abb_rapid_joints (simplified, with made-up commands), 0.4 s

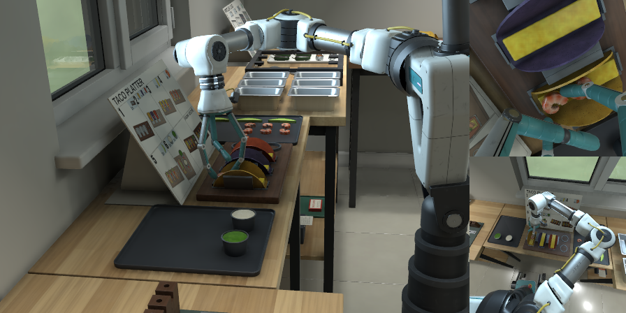R joints 103 48 -96 99 -77 85 114, 511 -129 52, -8 16 -98, -43 89 17, 59, tips 0 53 154, 21 12 199, -27 15 200. Torso joints 277. Camera 385 1229 614, 6 -93 -36, -100 -5 -4
MoveAbsJ [102.9,47.9,-95.9,98.9,-76.5,84.7,114.4], v10, fine, tool0;
g_MoveTo 59.5;
Set_thumb [0.0,52.9,154.4];
Set_index [21.2,12.3,199.3];
Set_middle [-26.9,15.4,199.7];
Set_torso [277.0];

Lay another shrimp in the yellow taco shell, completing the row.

MoveAbsJ [105.6,48.0,-93.9,98.1,-74.0,88.6,113.4], v100, fine, tool0;
g_MoveTo 59.4;
Set_thumb [0.0,53.0,154.2];
Set_index [21.8,11.7,199.7];
Set_middle [-26.9,14.9,199.7];
